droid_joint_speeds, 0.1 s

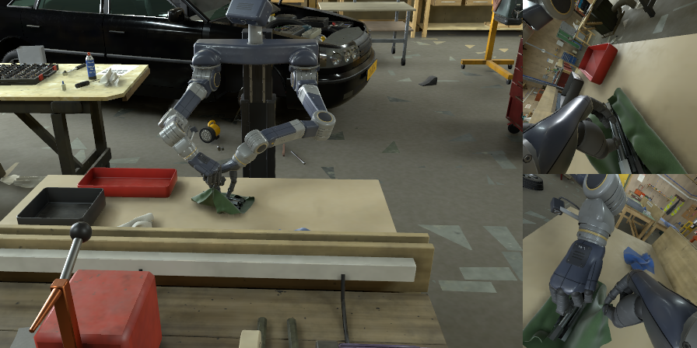R joints 18 71 -46 40 81 -90 -58, 613 -120 931, -17 5 -98, 26 96 0, 0, tips 15 40 123, 16 54 124, 7 45 63, -11 43 56, -22 42 51. L joints 9 69 -79 61 94 -56 -72, 548 -93 869, 29 -10 -95, 30 95 -2, 23, tips 15 -28 125, 24 -66 126, 6 -66 126, -10 -40 66, -22 -40 58. Torso joints 561. Base. Camera 2239 151 1744, -90 -5 -43, -6 100 -1

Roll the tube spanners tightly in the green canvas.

[0.08, -0.09, 0.00, 0.16, -0.03, 0.07, -0.03, 1.00, 0.000, 0.000, 0.000, 0.000, 0.000, 0.000, 0.000, 0.000, 0.000, 0.000, 0.000, 0.000, 0.000, 0.000, 0.000, 0.00, 0.00, 0.00, 0.00, 0.00, 0.00, 0.00, 0.77, 0.000, 0.000, 0.000, 0.000, 0.000, 0.000, 0.000, 0.000, 0.000, 0.000, 0.000, 0.000, 0.000, 0.000, 0.000, 0.000, 0.000, 0.000, 0.00]
